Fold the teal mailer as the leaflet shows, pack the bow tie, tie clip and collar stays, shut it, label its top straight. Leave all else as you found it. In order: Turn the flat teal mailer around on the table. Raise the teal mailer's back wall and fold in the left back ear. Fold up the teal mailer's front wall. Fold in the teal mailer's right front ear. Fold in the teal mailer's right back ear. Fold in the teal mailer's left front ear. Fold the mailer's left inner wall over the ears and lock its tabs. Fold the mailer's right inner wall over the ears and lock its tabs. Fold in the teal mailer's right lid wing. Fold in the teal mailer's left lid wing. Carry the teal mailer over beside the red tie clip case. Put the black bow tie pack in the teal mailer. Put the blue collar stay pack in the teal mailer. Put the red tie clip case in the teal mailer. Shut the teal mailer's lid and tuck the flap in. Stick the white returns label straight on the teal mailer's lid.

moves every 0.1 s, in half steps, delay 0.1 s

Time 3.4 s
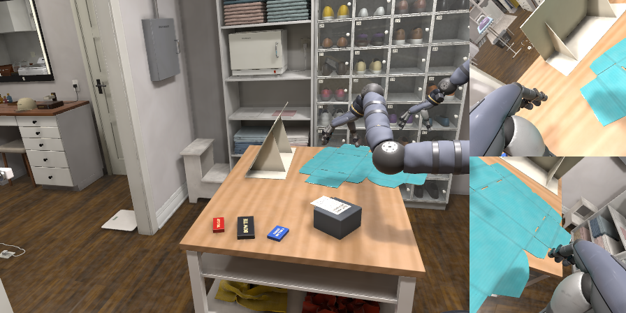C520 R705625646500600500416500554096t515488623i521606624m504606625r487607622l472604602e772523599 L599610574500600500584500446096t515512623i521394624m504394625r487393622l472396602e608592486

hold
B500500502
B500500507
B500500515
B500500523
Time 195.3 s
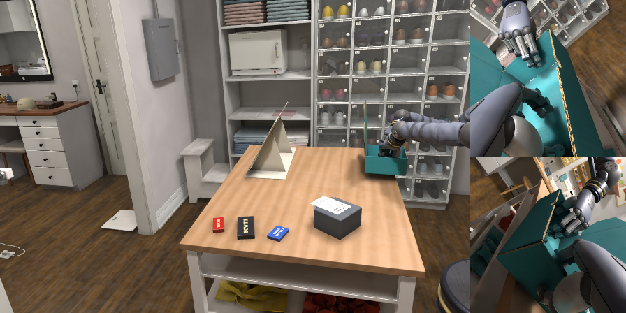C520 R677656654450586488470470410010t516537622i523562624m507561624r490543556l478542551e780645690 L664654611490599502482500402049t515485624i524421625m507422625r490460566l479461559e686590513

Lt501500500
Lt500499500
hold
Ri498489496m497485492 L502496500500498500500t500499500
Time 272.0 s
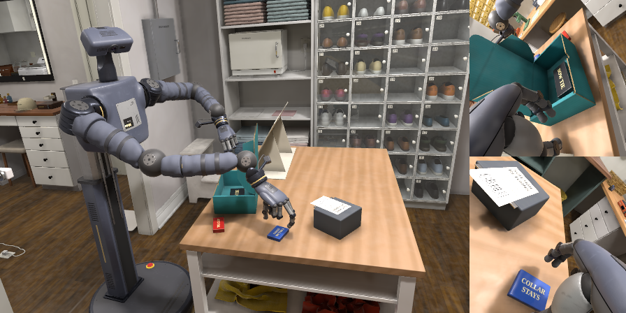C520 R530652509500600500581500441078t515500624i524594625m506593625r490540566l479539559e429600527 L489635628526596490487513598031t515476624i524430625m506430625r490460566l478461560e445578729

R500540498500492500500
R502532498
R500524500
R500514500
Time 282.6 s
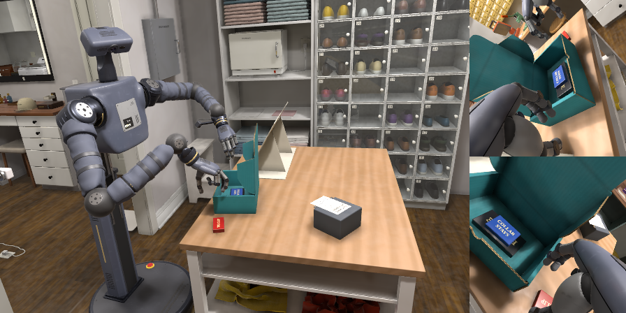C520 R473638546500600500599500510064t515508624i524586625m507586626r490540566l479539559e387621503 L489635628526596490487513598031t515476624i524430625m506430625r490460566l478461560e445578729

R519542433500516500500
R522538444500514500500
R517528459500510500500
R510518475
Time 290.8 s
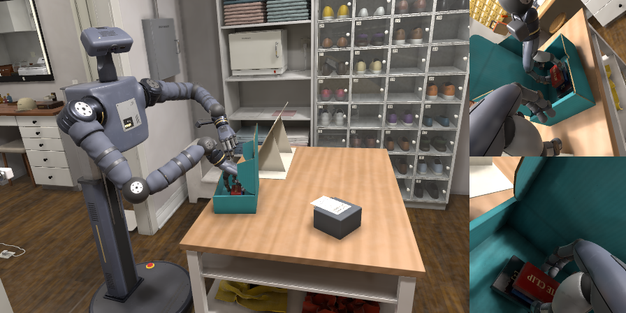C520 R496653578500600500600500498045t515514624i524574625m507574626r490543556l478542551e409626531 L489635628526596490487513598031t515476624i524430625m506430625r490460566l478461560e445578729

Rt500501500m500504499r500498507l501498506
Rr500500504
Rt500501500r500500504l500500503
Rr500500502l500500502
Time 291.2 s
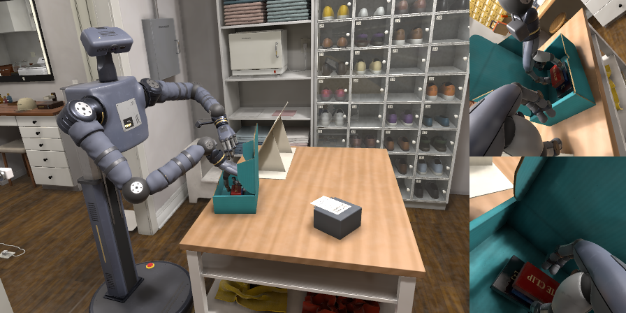C520 R496653578500600500600500498049t515515624i524578625m507579625r490541563l479539557e409626531 L489635628526596490487513598031t515476624i524430625m506430625r490460566l478461560e445578729

Rr500500502l500500502
Rr500500502
hold
Rr500499501
R498492500
R498482500
R494464502500494500500
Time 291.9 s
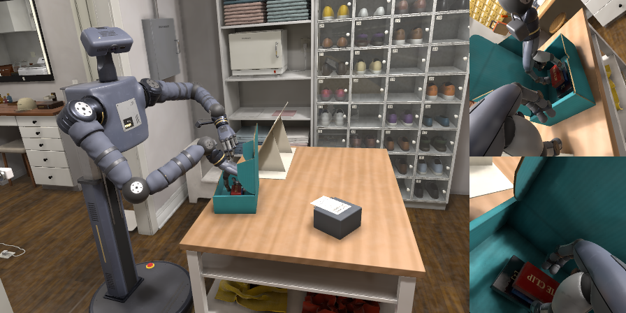C520 R496653578500600500600500498048t515515624i524578625m507579625r490540566l478539559e409626531 L489635628526596490487513598031t515476624i524430625m506430625r490460566l478461560e445578729

R488448501500488500500
R482436497500482500500
R475434488500476500500
R464448467500474496500
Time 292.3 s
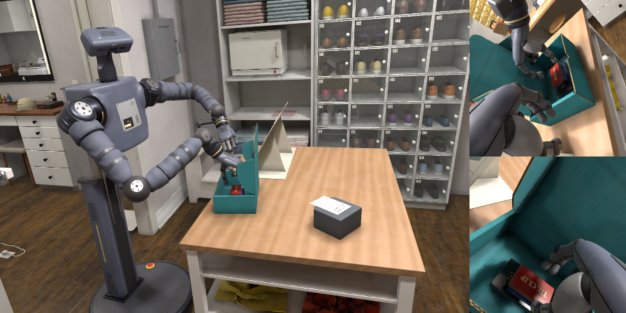C520 R493642578501600500600499506048t515515624i524578625m507579625r490540566l478539559e411623528 L489635628526596490487513598031t515476624i524430625m506430625r490460566l478461560e445578729

R456466446501476492500
R451476432501476492500
R449478428501476492500
R450480426499476492500
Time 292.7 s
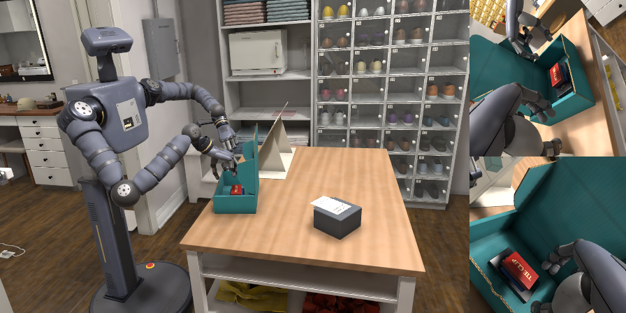C520 R485634568505600500597495525048t515515624i524578625m507579625r490540566l478539559e403621515 L489635628526596490487513598031t515476624i524430625m506430625r490460566l478461560e445578729

R451482428499476492500
R457484437501478492500
R462486447501482492500
R473490462500488494500
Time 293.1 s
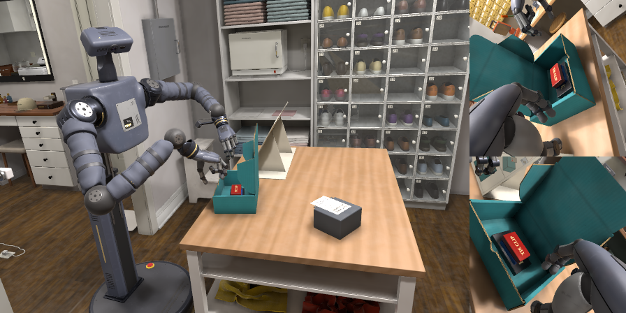C520 R474629553512599501590488541048t515515624i524578625m507579625r490540566l478539559e388618500 L489635628526596490487513598031t515476624i524430625m506430625r490460566l478461560e445578729

R484494477500492498500
R495496490
hold
hold
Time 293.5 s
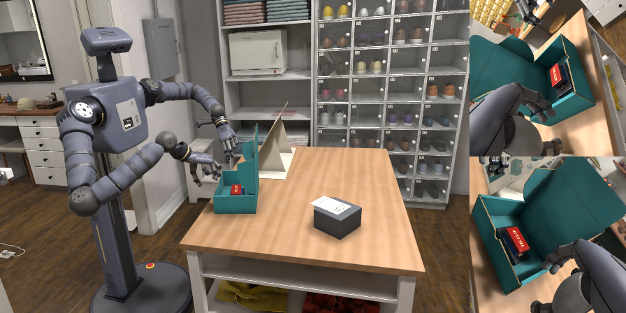C520 R470628547515599502587486547048t515515624i524578625m507579625r490540566l478539559e381615495 L489635628526596490487513598031t515476624i524430625m506430625r490460566l478461560e445578729

hold
hold
Rt500497501i500504501m500501501r500500501
Rt500489501i499510501m499508501r500499514l501498506
Rt500480500i498520500m498518501r498511539l501500526
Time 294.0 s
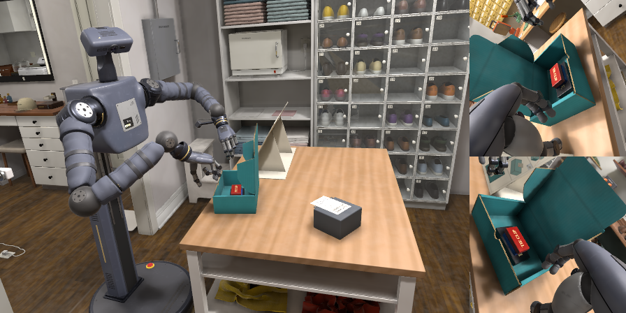C520 R470628547515599502587486547051t515514625i524580626m507579625r490540567l478539559e381615495 L489635628526596490487513598031t515476624i524430625m506430625r490460566l478461560e445578729

Rt500477498i497520499m498522500r497539553l497524546
Rt500482497m498520499r496564541l492558539
Ri499507499r499550519l492563518
Rt500496499i500504499r501528501l497539499
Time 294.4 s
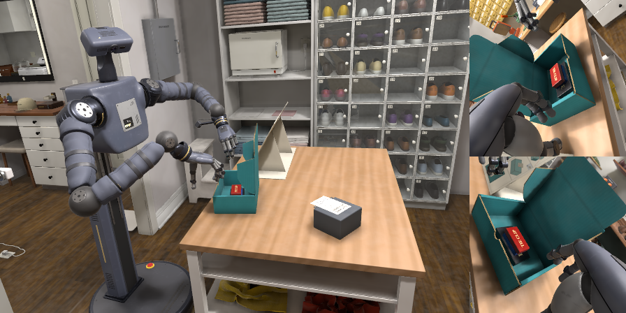C520 R470628547515599502587486547096t515490623i521602625m504603626r487586624l474575609e381615495 L489635628526596490487513598031t515476624i524430625m506430625r490460566l478461560e445578729

Rt500499500i500503499r501513498l500515495
Rl501505498
hold
Rl500503499 L500500500498498502500t500505500i500496500m500496500
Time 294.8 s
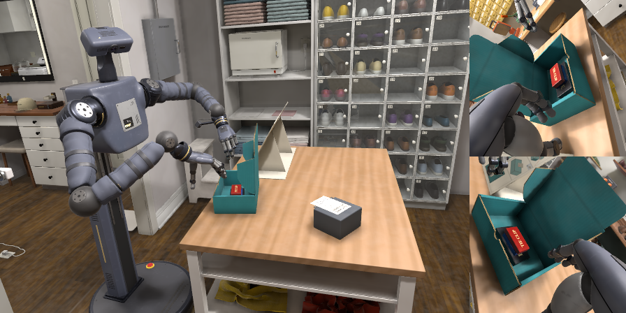C520 R470628547515599502587486547096t515488623i521605624m504606625r488606622l472603603e381615495 L489635628526596490487513598031t515476624i524430625m506430625r490460566l478461560e445578729

R504492496502494498500 L498500500494488506500t500513500i500487500m500487500
R511482491504486494500 L496500498491478511500t500521500i500479500m500479500
R519466481507476488500 L494500496489468517500t500524500i499476500m500475500
R528452476509466485500 L494500496484460521500t500519500i499485500
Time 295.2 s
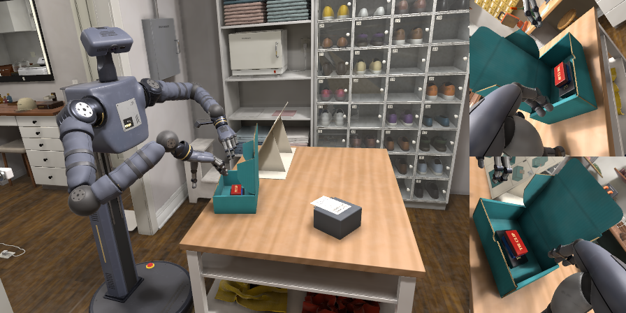C520 R472625546517598506583483553096t515488623i521606624m504606625r488607622l472604602e381614494 L489636627521597488475517595062t515491625i524414626m506414625r490460566l478461560e445578729

R534444473511460483500 L494500496484456523500i500491500
R538442473513458483500 L494502498484456525500i500496500
R540440475513458483500 L494502498482458523500
R544440479513462485500 L494502498482458523500
